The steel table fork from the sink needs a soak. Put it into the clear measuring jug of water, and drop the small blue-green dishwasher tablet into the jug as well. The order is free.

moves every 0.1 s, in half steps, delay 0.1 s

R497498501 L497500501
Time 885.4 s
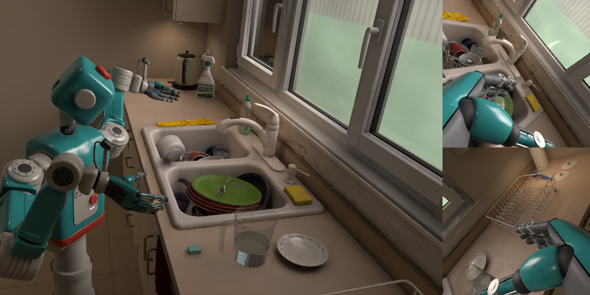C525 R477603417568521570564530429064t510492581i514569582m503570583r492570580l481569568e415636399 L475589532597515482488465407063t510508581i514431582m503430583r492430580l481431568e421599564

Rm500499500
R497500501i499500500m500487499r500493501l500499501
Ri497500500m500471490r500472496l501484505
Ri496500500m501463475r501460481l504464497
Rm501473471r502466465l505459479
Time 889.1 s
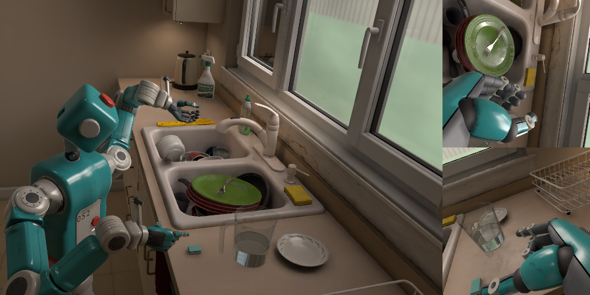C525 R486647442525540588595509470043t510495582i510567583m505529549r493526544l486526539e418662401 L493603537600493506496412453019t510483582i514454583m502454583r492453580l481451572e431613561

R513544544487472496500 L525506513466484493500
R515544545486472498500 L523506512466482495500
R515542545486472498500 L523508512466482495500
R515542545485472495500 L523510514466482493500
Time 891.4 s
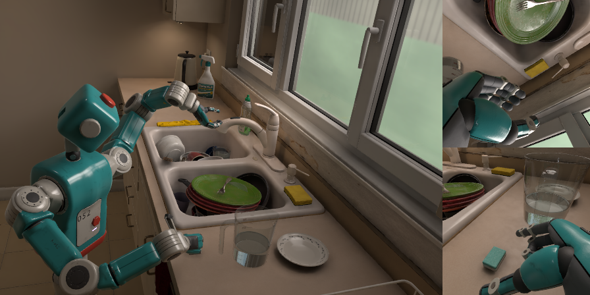C525 R495675470479564574596500527043t510495582i510567583m505529549r493526544l486526539e437668420 L508611547587502549489403522022t510485582i514453583m503453583r492453580l481451572e442615562

L496498499
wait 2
R505516516501504498500t500505500i500496500
R512534533501508498500
R514544540500508500500i500496500
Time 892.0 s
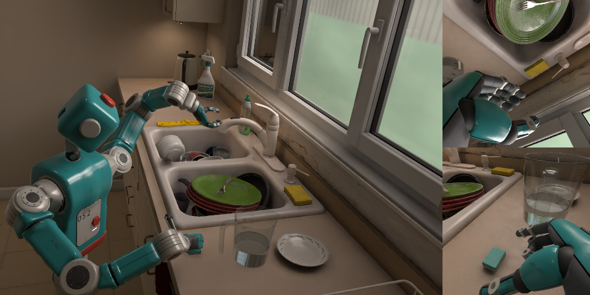C525 R496676471480564574596500526042t510496582i510566583m505529549r493526544l486526539e438668421 L508611547587502549489403522022t510485582i514453583m503453583r492453580l481451572e442615562

R513542536500508500500t500512501i500489501m500500499r500500499
R508540528500506500500t500502500i500497500m499500500
R504538520501504498500t500498500i500502500
R499540515
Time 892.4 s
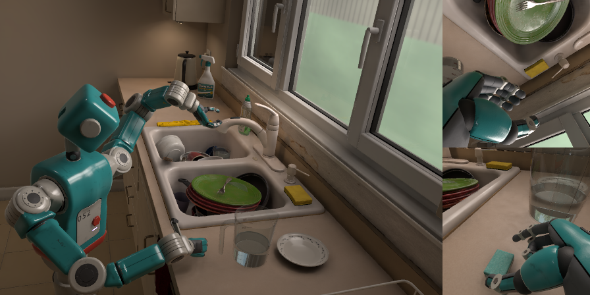C525 R499685478484564575598500521027t510505583i510556584m504529549r493526543l486526539e439672426 L508611547587502549489403522022t510485582i514453583m503453583r492453580l481451572e442615562

R496538511500502500500
R496524505r500500501
hold
hold
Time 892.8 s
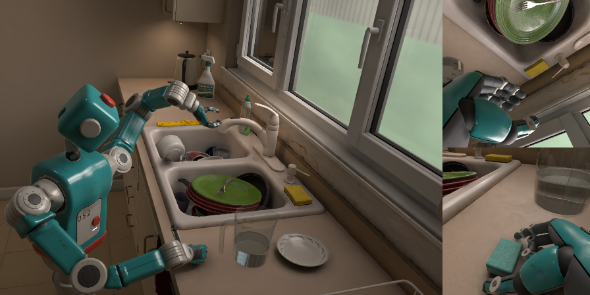C525 R500692481485564575598500520036t510500582i510562583m504529549r493526543l486526539e438675429 L508611547587502549489403522022t510485582i514453583m503453583r492453580l481451572e442615562

Rl500500501
hold
Rt500511500i500490500
hold
Ri500491499
Rt500501500i500500499r500500499
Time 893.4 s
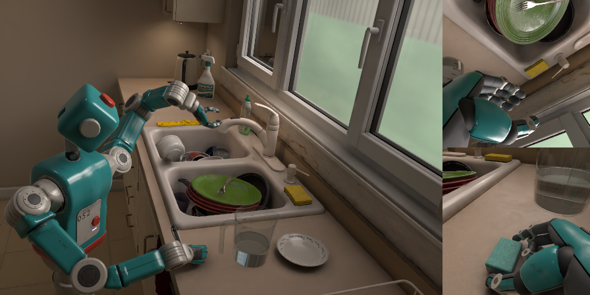C525 R500692481485564575598500520025t510507583i510555583m504529549r493526544l486526539e438674429 L508611547587502549489403522022t510485582i514453583m503453583r492453580l481451572e442615562

Rt501507499i501493499m501500498r500500498l500500499
Rt501509498i501491499l500500498
R496492501t500511498i501490499r500500498 L497504501496498501500
R496478501t500511498i501489498m500500498r500500498 L501512504487494502500
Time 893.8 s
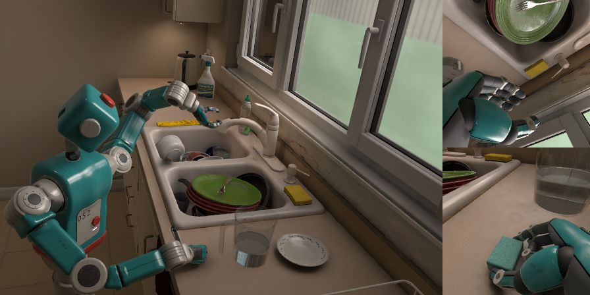C525 R500692481485564575598500520021t510510582i510552583m504529548r493526543l486526538e438674429 L508611547587502549489403522022t510485582i514453583m503453583r492453580l481451572e442615562

R496464499t500508499i501491499m500500498r500500498l501500498 L504522508478488503500
R496456499501502498500t500506499i500493499m500500498r500500498 L506528508473484506500
R498450499503506499500m500500498 L508532509471482505500
R501442498504508499500t501507499r500501499l500501499 L508534507469480505500
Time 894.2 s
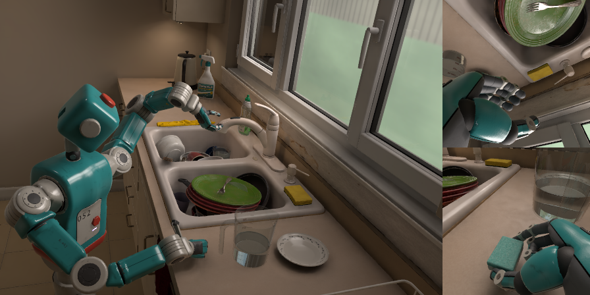C525 R500686481485564575598499519021t510510582i510552583m504529545r494526540l486526536e439672428 L510615549583511555490407535022t510485582i514453583m503453583r492453580l481451572e444617562

R503436499504512499500 L508536509469478504500
R503430499504516499500 L508536509469478505500
R504426499507518498500 L508536509469478504500
R505426497509520499500 L508534509469476505500
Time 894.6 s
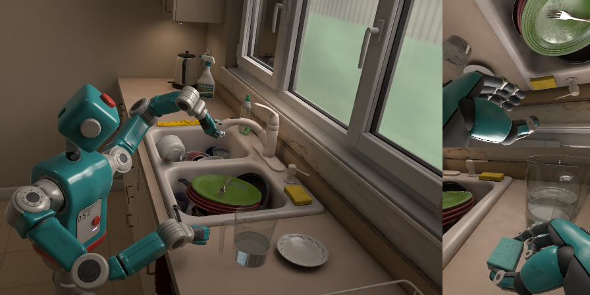C525 R501673481492562578599499511021t510510582i510552582m504529544r494527539l486527535e441668426 L512623551573527562486416553022t510485582i514453583m503453583r492453580l481451572e447620563

R507428498509522499500e513478504 L506534508471476505500
R509428499509522499500 L506534508471476505500
R511432499509522499500 L504536508471474505500
R516440497509524499500 L503536509471474505500
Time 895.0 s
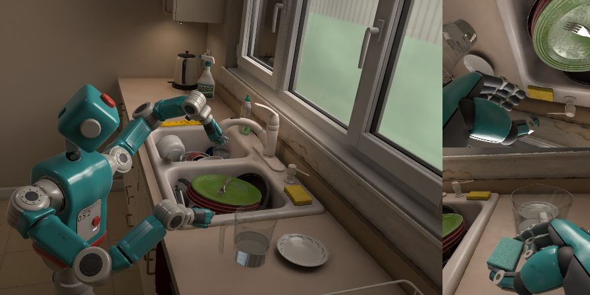C525 R504658481505557582600498496021t510510582i510552582m504529544r494527539l486527535e443662425 L514631553561544566479429567022t510485582i514453583m503453583r492453580l481451572e449623564

R522450497509524497500 L504534508472474503500
R528462497509524497500 L504534508473472504500
R534472499509524499500 L501534509473472504500
R539482498509524499500e514476521 L501532511473472504500
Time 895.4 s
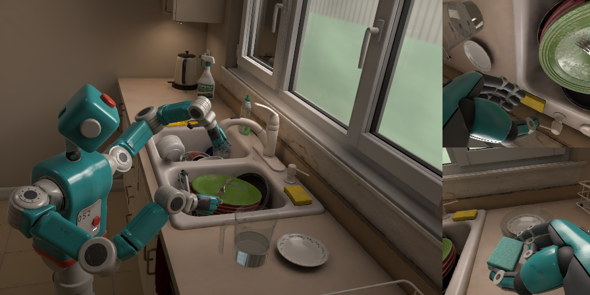C525 R509647480520552583598497478021t510510582i510552582m504529544r494527539l486527535e446657428 L515639555546559566467442575022t510485582i514453583m503453583r492453580l481451572e451627564

R541490497507522498500e513472519 L501532511476472503500
R544498495507522498500e512474521 L501532509476472503500
R543502497507520498500e513474525 L501532509476472503500
R540504499507520498500e510476527 L501532511476470503500
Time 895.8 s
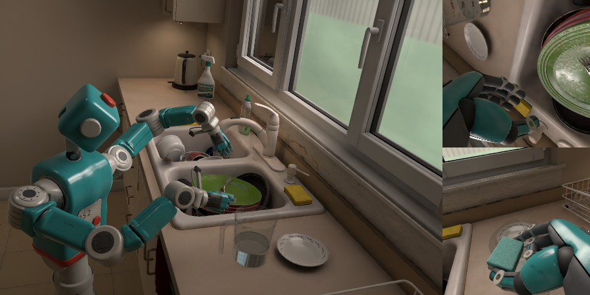C525 R519645480534547581593498463021t510510582i510552582m504529544r494527539l486527535e449652431 L516647557531572562453455576022t510485582i514453583m503453583r492453580l481451572e451629565

R537504497507518498500e511474529 L500532513477470501500
R533506496504516499500t499507499e510478533 L498530512477468501500
R530508497504514499500e509480537 L498528512477468501500
R530514497504512499500e509482543 L500528513478468501500
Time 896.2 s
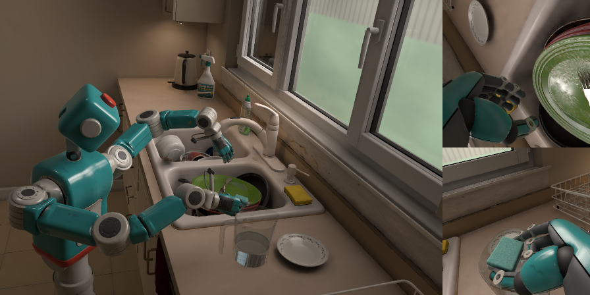C525 R528646479545543578587499451021t510510582i510552582m504529544r494527539l486527535e451647437 L517654560517583554437467570022t510485582i514453583m503453583r492453580l481451572e450630565

R526518498504510499500e507484542 L499528515479468499500
R520522498503506499500e503490541 L499530516479468499500
R509516497e500494532 L499528516480468498500
R499508497t501507500e501496517 L498526518482468498500
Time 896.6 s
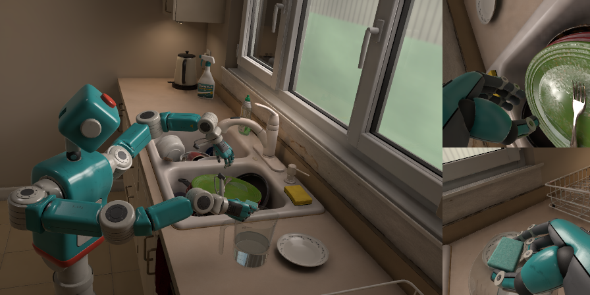C525 R535650479550541576583500445021t509510582i510552582m504529544r494527539l486527535e452644444 L517660562505590543422477558022t510485582i514453583m503453583r492453580l481451572e450630566

L498524518482468498500
L498524518484468499500
L498522518484470497500
L498518518487474496500
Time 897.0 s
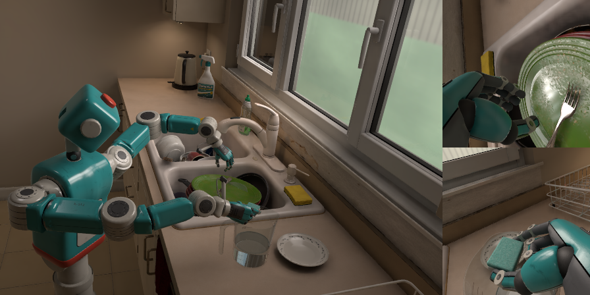C525 R536651479550541576583500445021t509510582i510552582m504529544r494527539l486527535e452644446 L517666566498595531410485541022t510485582i514453583m503453583r492453580l481451572e449631566

L497514516489478496500
L496512511492482497500
L496508507494488498500
L497504503498494499500
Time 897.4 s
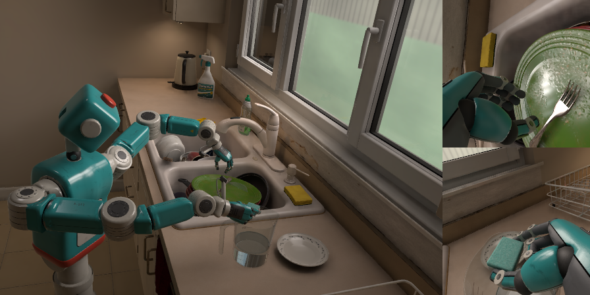C525 R536651479550541576583500445021t509510582i510552582m504529544r494527539l486527535e452644446 L517670570495597522404490526022t510485582i514453583m503453583r492453580l481451572e449631566

hold
L496498499500500500500
hold
hold
Rt502508499
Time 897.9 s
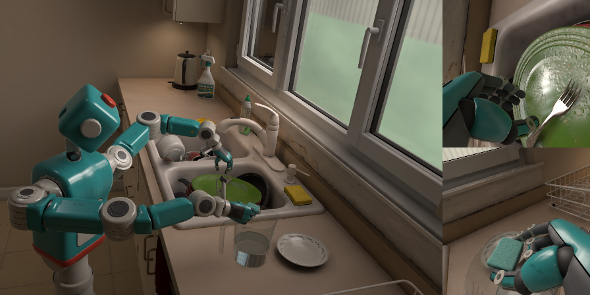C525 R536651479550541576583500445021t509510582i510552582m504529544r494527539l486527535e452644446 L518670570495598520403490524022t510485582i514453583m503453583r492453580l481451572e449631566

Rt501504500i501497500
Rt499500500i500499500
Rt499498500i500502500
Rt500496500i500504500
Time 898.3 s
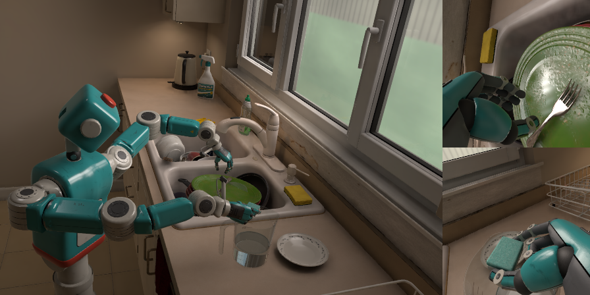C525 R536651479550541576583500445022t510509582i510552583m504529544r494527539l486527535e452644446 L518670570495598520403490524022t510485582i514453583m503453583r492453580l481451572e449631566

Rt500492500i500508500m500500501r500500501l500500501
Rt500494500i500506500m500500503r500500502
Rm500500504r500500502
Rr500500502l500500501
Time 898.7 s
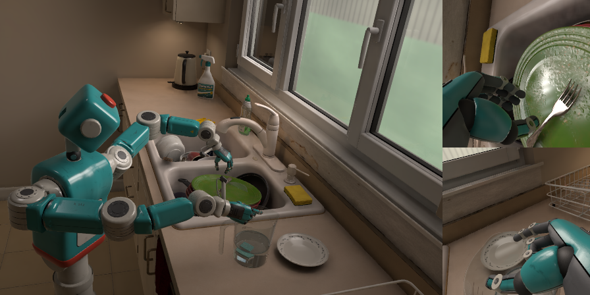C525 R536651479550541576583500445032t509503583i510559583m504529545r494527540l486527536e452644446 L518670570495598520403490524022t510485582i514453583m503453583r492453580l481451572e449631566

R487486494m500500502r500500502l500499503 L500510506
R477466486r500500502e494482466 L506530521
R461458470e488474433 L510544533499500502500
R440464451e477476404 L513550538
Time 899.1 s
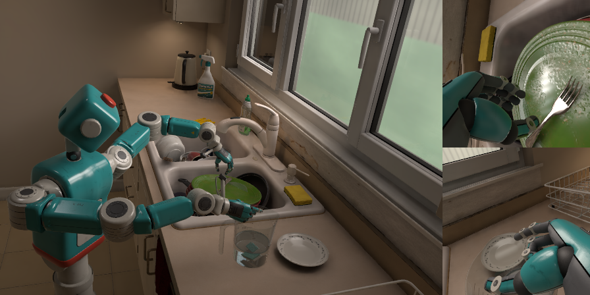C525 R535648478550541576583500445033t509502582i510560583m504529548r494527543l486526538e452642442 L518673572495598520403490524022t510485582i514453583m503453583r492453580l481451572e450632566

R426478438e462484393 L512548533499502502500
R420486431 L510542528
R422492436 L505536523
R430494443 L501532517500500500500
